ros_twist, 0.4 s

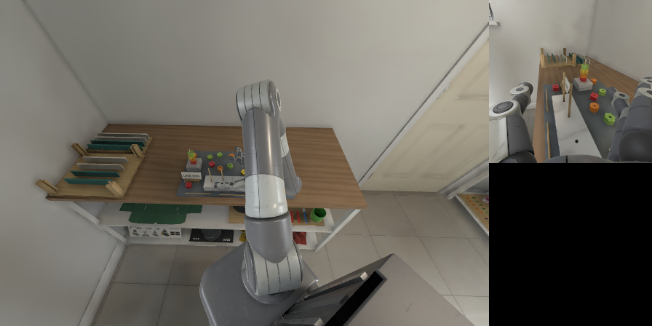R 483 -103 141, 78 62 -9, 62 -79 0, 141, tips 0 -84 177, 30 122 160, 0 80 179, -30 120 161. Base. Head -33 49. Camera 5 113 789, 55 -36 -75, -55 -84 0

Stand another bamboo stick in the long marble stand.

twist: {linear: {x: 0.024, y: -0.034, z: 0.002}, angular: {x: -0.40, y: 0.51, z: -0.23}}
gripper: {position: 0.152}
thumb: {thumb_x: 0.000, thumb_y: -0.003, thumb_z: 0.001}
index: {index_x: 0.000, index_y: 0.002, index_z: -0.004}
middle: {middle_x: 0.000, middle_y: 0.007, middle_z: -0.002}
ring: {ring_x: 0.000, ring_y: -0.003, ring_z: 0.002}
cmd_vel: {linear: {x: 0.000, y: 0.000}, angular: {z: 0.000}}
head: {pan: 0.00, tilt: 0.00}
